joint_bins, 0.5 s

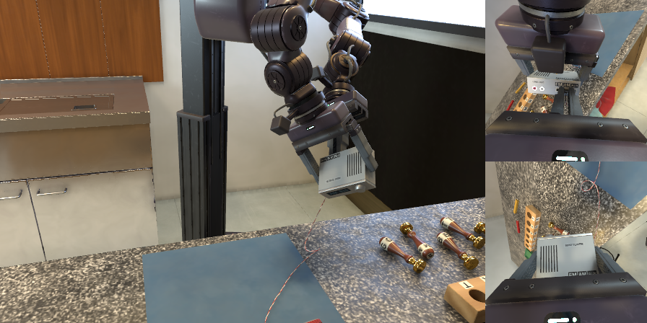R joints 113 3 133 108 58 -23 79, 491 -424 148, 57 8 -81, -81 16 -56, 100. L joints 65 -17 -91 59 -27 -19 -151, 464 -375 159, 28 -73 -62, -82 15 -55, 7. Torso joints 853. Camera 617 -1064 450, -43 80 -42, 88 48 3

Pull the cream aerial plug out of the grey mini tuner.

128 128 128 128 128 128 128 208 130 135 130 141 125 123 131 1 128
